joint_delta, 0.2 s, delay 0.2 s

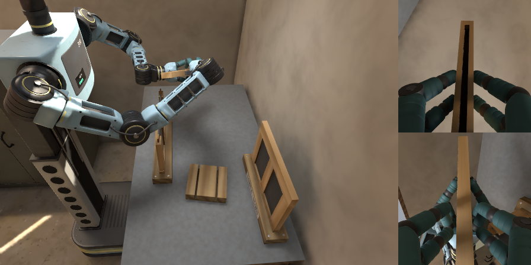R joints 51 -5 -23 71 -105 96 -56, 502 102 352, -23 83 -51, 8 -51 -86, 31, tips 19 -24 131, 19 23 131, -19 23 131, -19 -23 131. L joints 40 45 -74 129 -35 -91 -62, 518 173 313, 97 24 -9, -5 52 85, 13, tips 18 15 130, 19 -14 130, -19 -15 130, -19 14 130. Torso joints 821. Base. Camera 452 -759 880, 7 70 -71, 100 -8 3

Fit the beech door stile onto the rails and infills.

R473495485532492486513504t500499500i500503500m500502501r500498501 L500499501500502498499487t500476488i500539472m500539472r500463474 B500500500
